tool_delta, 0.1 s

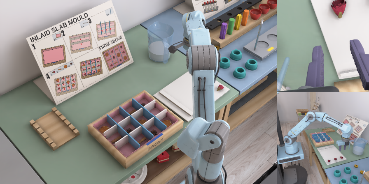R 226 1143 1332, 0 100 0, 62 0 -78, 35. Base. Camera 2014, 0 71 70, 100 0 0

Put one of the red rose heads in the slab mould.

R505502506500500499500 B500500500
